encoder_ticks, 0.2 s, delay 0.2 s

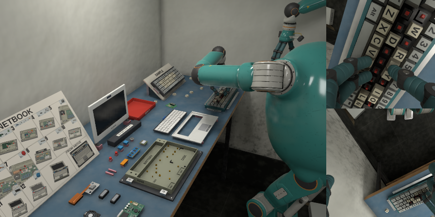R joints 18 141 22 134 -40 68 140, 289 -231 262, 0 0 -100, 0 100 0, 126, tips 0 -75 146, 12 74 147, -12 74 147. L joints 90 26 -61 76 -100 92 116, 504 -29 47, -9 -11 -99, 63 76 -14, 21, tips 0 19 145, 12 -20 147, -12 -19 147. Torso joints 439. Base. Camera -483 1071 710, 72 -51 -46, -58 -81 -2
2255,3653,2300,3574,1591,2825,3641,126,0,-75,146,12,74,147,-12,74,147,3071,2339,1357,2907,905,3092,3366,21,0,19,145,12,-20,147,-12,-19,147,439,0,0,2048

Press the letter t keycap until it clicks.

2258,3652,2300,3573,1592,2827,3641,126,0,-75,146,12,74,147,-12,74,147,3133,2341,1354,2940,907,3151,3419,26,0,23,146,12,-20,147,-12,-19,147,439,0,0,2048
